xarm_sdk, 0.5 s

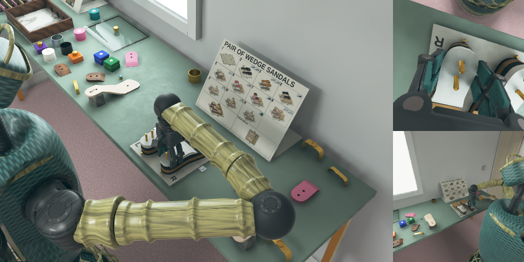R 500 -135 67, 0 1 -100, 8 100 1, 57. Base. Camera -117 -883 1138, 50 51 -70, 71 -70 0
arm.set_servo_cartesian([499.7, -135.2, 67.5, 179.4, -0.1, 175.4])
arm.set_gripper_position(430)
base.move(0.0, 0.0, 0.0)

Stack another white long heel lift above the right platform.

arm.set_servo_cartesian([499.8, -135.5, 62.5, 179.4, -0.1, 175.4])
arm.set_gripper_position(348)
